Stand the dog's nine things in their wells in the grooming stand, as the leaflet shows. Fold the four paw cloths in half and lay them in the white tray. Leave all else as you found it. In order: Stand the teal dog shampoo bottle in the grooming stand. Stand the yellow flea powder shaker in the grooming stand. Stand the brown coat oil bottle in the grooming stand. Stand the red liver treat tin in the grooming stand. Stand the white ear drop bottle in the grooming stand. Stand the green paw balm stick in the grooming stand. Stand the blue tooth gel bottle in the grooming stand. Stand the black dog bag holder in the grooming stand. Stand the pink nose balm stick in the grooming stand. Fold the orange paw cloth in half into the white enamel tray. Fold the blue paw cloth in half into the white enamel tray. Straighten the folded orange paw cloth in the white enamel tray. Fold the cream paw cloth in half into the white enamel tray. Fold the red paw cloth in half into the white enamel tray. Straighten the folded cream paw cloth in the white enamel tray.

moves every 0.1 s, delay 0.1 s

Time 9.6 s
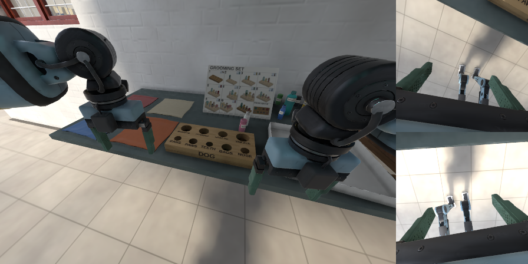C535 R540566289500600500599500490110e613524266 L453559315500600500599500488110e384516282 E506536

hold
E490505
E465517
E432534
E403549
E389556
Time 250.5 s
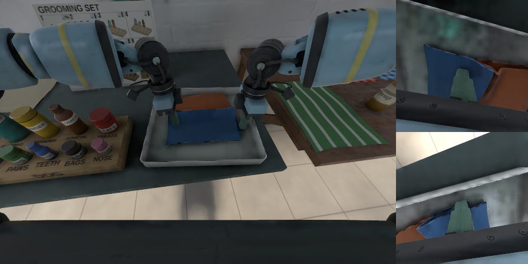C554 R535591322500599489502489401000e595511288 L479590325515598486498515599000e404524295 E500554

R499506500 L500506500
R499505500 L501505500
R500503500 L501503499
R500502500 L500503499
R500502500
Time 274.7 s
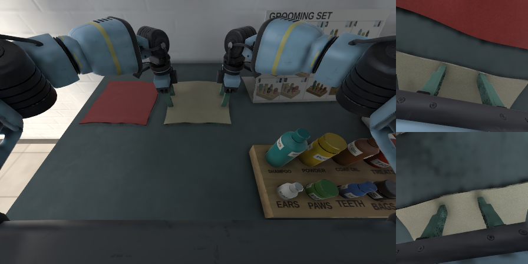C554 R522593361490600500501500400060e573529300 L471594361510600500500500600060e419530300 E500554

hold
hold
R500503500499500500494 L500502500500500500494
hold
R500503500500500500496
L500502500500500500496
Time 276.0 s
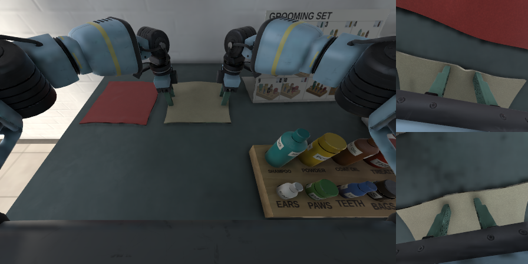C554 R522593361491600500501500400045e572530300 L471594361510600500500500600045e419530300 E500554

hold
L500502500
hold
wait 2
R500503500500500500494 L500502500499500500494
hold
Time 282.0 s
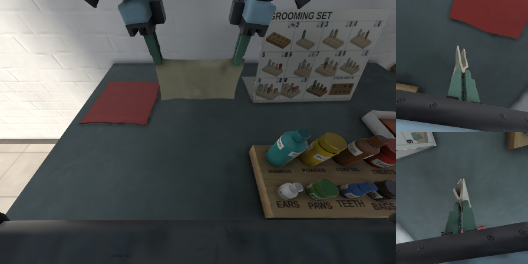C554 R522546343490600501499501400005e583503290 L471546343510600500501499600005e410504290 E500554

hold
hold
hold
hold
hold
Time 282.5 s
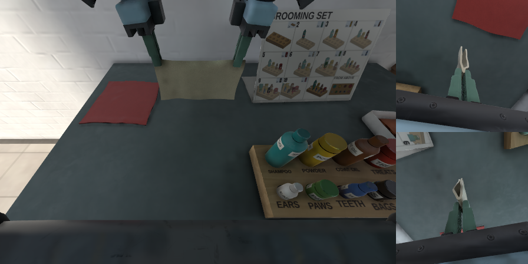C554 R522546342490600500499500400005e583503290 L472545342510599500501500600005e410504290 E500554

hold
hold
hold
hold
hold
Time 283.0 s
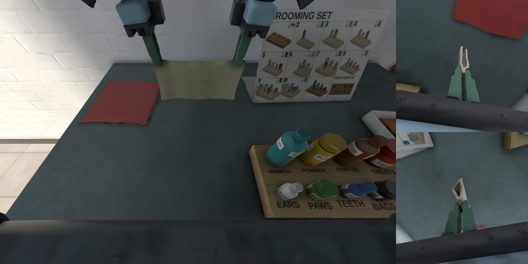C554 R522546342490600500499500400005e583503290 L472545342510599500501500600005e410504290 E500554

hold
hold
hold
B500498500
B500495500
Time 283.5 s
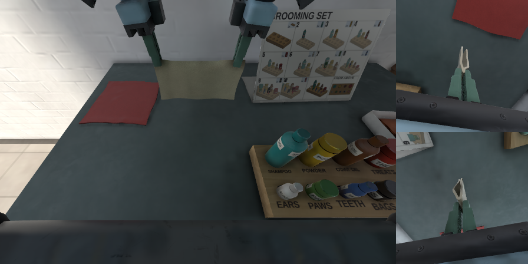C554 R522546342490600500499500400005e584503290 L472545342510599500501500600005e410504290 E500554

B499493499
B499491499
L500500499 B499489499
B499488499
B499486499
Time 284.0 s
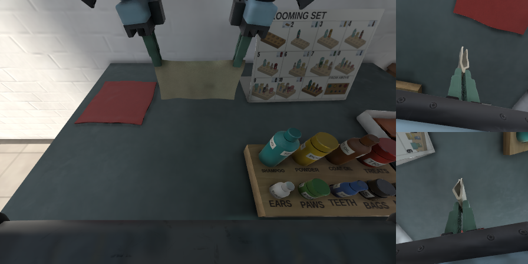C554 R522546342490600500499500400005e584503290 L472546342510599500501500600005e409504290 E500554

B498484499
B498483499
B498481498
B498479498
B498477498
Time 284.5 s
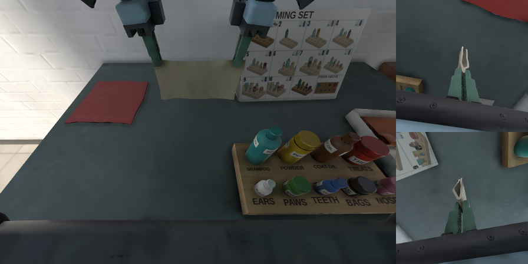C554 R522546342490600500499500400005e584503290 L472546342510599500501500600005e410504290 E500554

B498476498
B497474498
B497473498
B497471498
B497470498
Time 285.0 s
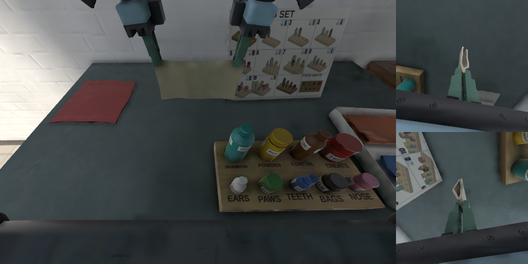C554 R522546342490600500499500400005e584503290 L472546342510599500501500600005e410504290 E500554

B497469498
B497468498
B497467497
B497466497
B497464497
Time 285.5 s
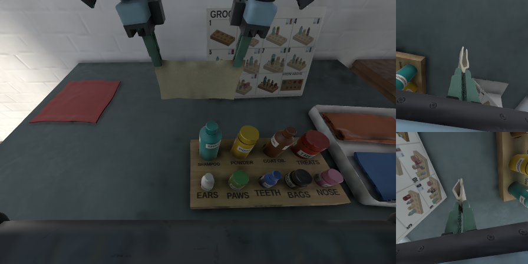C554 R522546342490600500499500400005e583503290 L472546342510599500501500600005e409504290 E500554

B496463497
B496463497
B496462497
B496462497
R500500500 B496461497
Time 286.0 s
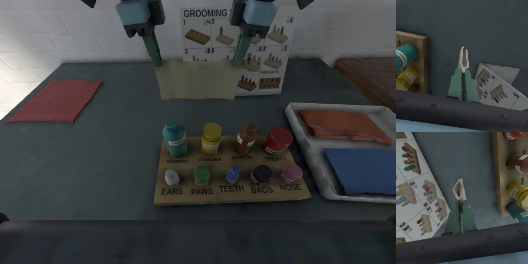C554 R522546342490600500499500400005e584503290 L472546342510599500501500600005e409504290 E500554

B496461497
B496460497
B496460497
B496460497
B496460497
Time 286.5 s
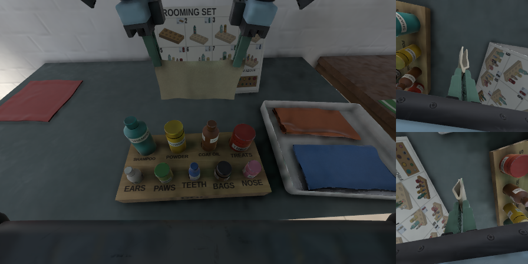C554 R522546342490600500499500400005e583503290 L471546342510599500501500600005e409504290 E500554

B496460497
B496459497
B496460497
B496460497
B496461497
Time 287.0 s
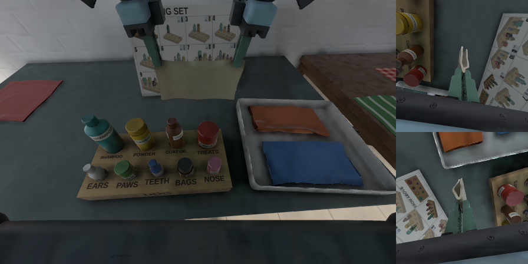C554 R522546342490600500499500400005e583503290 L471546342510600500501500600005e409504290 E500554

B496461497
B497462497
B497462497
B496463497
B496464497
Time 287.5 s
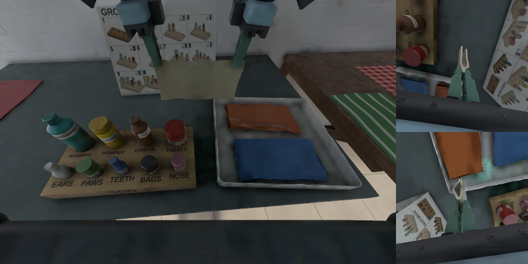C554 R522546342490600500499500400005e583503289 L471546342510599500501500600005e409504290 E500554

B496465497
B497466497
B497467497
B497468497
B497469498
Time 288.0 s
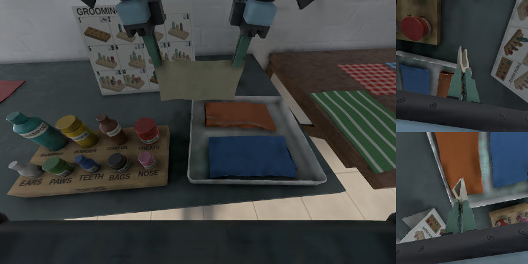C554 R522546342490600500499500400005e583503290 L471546342510600500500500600005e409504290 E500554

B497470498
B497472498
B497473498
B498474498
B498476498
